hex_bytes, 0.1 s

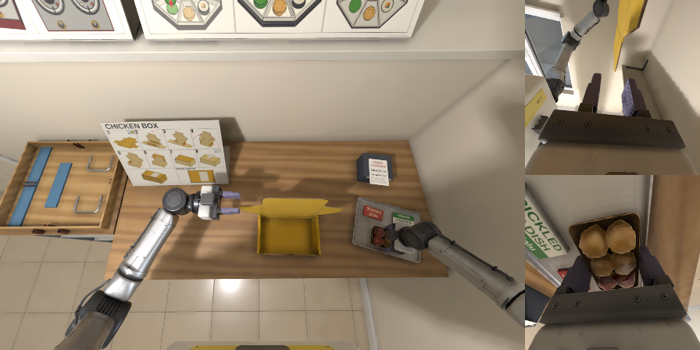R 496 847 60, 0 100 0, -27 0 -96, 74. L -81 619 149, 100 -1 -2, 2 0 100, 35. Base. Head 0 69. Camera 886, 0 93 36, 100 0 0

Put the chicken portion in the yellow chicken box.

7FD7F973980080080041C8008008008008008009FB800800800800800
